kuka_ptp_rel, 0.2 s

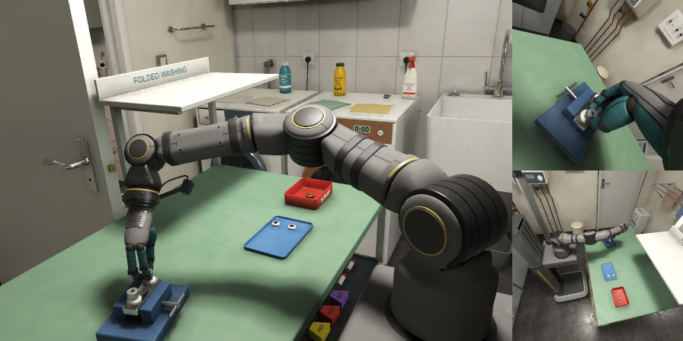R joints 30 73 69 60 -28 81 -92, 537 102 85, 0 -1 -100, -37 93 -1, 12, tips 12 26 105, 20 51 105, 5 51 105. Torso joints 581. Base. Camera 35 534 512, 48 -80 -36, -87 -49 -6

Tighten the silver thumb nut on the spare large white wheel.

PTP_REL {A1 7.43, A2 -7.97, A3 -2.32, A4 15.62, A5 2.12, A6 -20.03, A7 18.36}
GRIP(0.0)
